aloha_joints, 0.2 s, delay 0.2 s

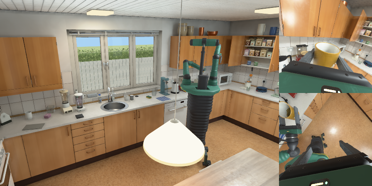R joints 24 5 5 62 0 113 -20, 377 -317 737, 0 0 -100, 0 -100 0, 110. L joints 8 48 73 111 39 -75 116, 599 -141 583, 97 -18 -14, -18 -98 0, 78. Torso joints 900. Base. Camera -2717 609 1161, 95 11 -30, 11 -99 -1
[0.137, 0.838, 1.271, 1.942, 0.676, -1.313, 2.018, 0.71, 0.418, 0.085, 0.079, 1.081, -0.008, 1.975, -0.340, 1.00, 0.900, 0.000, 0.000, 0.000]

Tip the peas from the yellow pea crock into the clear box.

[0.137, 0.836, 1.273, 1.945, 0.677, -1.316, 2.018, 0.60, 0.419, 0.081, 0.078, 1.085, -0.007, 1.974, -0.342, 1.00, 0.900, -0.030, 0.100, 0.050]
